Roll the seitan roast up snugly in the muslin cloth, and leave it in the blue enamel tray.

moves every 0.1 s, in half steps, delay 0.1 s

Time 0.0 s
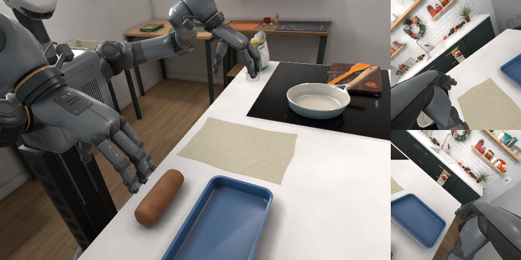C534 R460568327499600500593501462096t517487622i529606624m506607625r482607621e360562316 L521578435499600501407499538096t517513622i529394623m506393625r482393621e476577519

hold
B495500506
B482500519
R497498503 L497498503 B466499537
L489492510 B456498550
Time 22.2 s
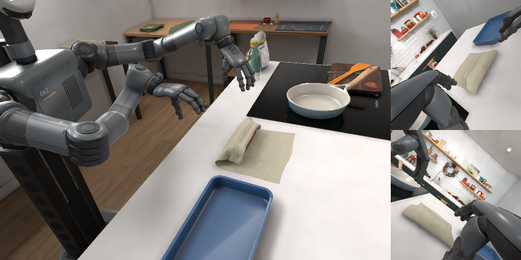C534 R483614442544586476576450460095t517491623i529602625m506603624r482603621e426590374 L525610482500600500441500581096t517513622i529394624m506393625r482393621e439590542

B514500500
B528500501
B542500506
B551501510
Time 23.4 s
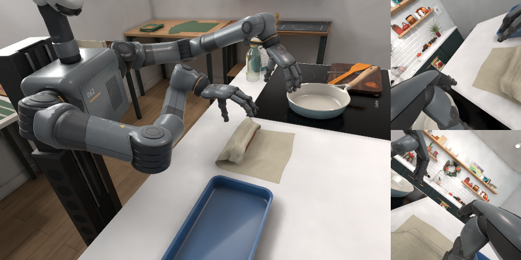C534 R522614433544586476577450460095t517491623i529602625m506603624r482603621e464590366 L564610474500600500441500581096t517513622i529394624m506393625r482393621e477590533

hold
hold
hold
hold
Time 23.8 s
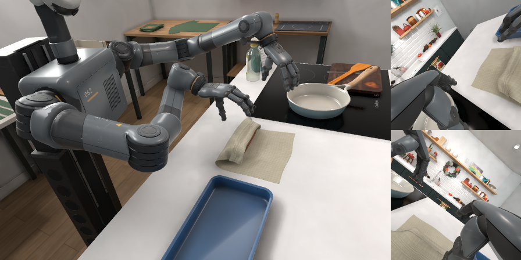C534 R522614433544586476576450460095t517491623i529602625m506603624r482603621e464590365 L564610474500600500441500581096t517513622i529394624m506393625r482393621e477590533

hold
hold
hold
R504520499 B500500500
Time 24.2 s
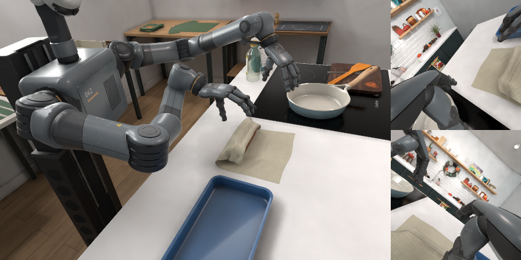C534 R522614433544586476576450459095t517491623i529602625m506603624r482603621e464590365 L564609473500600500441500581096t517513622i529394624m506393625r482393621e477590533

R504544499
R504564501
R506578501e492530501
R510582498e492528501
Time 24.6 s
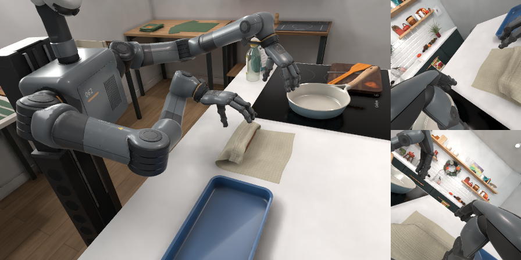C534 R523627433544586476576450460095t517491623i529602625m506603624r482603621e462596366 L564610473500600500441500581096t517513622i529394624m506393625r482393621e477590533

R515572493e494522501
R524532488e497506496
R531490482e500488490
R535466482
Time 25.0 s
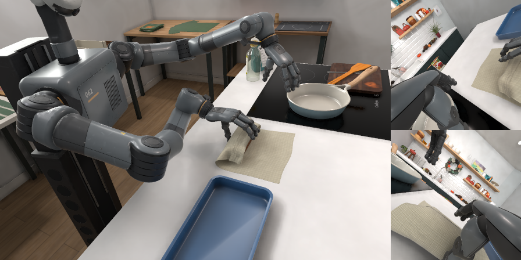C534 R528634431544586476576450460096t517489623i529602625m506603624r482603621e462597365 L564610473500600500441500581096t517513622i529394624m506393625r482393621e477590533

R535460480
R539462477
R543464476
R545472476
